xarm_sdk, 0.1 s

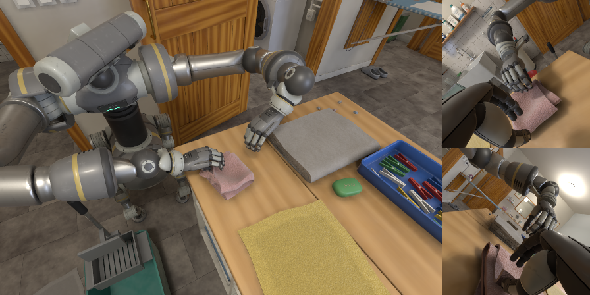R 614 218 48, 6 54 -84, 9 84 54, 25, tips 13 21 104, 18 59 105, 3 59 105, -10 57 102, -23 59 91. L 635 344 105, 1 -9 -100, -15 98 -9, 22, tips 13 -22 105, 17 -57 105, 4 -57 105, -11 -57 102, -23 -58 92. Camera 982 64 563, -60 30 -74, 44 90 0
right.set_servo_cartesian([614.4, 218.4, 48.0, 147.2, 0.0, 174.1])
right.set_gripper_position(268)
right.move_thumb(12.7, 20.9, 104.2)
right.move_index(17.6, 59.1, 105.2)
right.move_middle(3.0, 58.8, 105.4)
right.move_ring(-10.3, 57.3, 102.3)
right.move_little(-23.4, 59.3, 91.4)
left.set_servo_cartesian([634.7, 343.5, 105.2, -174.9, -0.1, -171.2])
left.set_gripper_position(233)
left.move_thumb(12.8, -22.0, 104.7)
left.move_index(17.4, -56.5, 105.5)
left.move_middle(3.6, -57.0, 105.5)
left.move_ring(-10.9, -57.2, 102.4)
left.move_little(-23.1, -58.5, 91.6)

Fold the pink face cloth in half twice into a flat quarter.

right.set_servo_cartesian([613.9, 215.6, 46.1, 147.2, 0.0, 174.0])
right.set_gripper_position(209)
right.move_thumb(12.7, 23.6, 104.2)
right.move_index(17.6, 55.6, 105.2)
right.move_middle(3.0, 54.3, 105.4)
right.move_ring(-10.3, 54.8, 102.3)
right.move_little(-23.4, 56.2, 91.3)
left.set_servo_cartesian([634.7, 343.7, 105.2, -174.9, -0.2, -171.2])
left.move_thumb(12.7, -21.6, 104.1)
left.move_ring(-10.8, -57.2, 102.4)
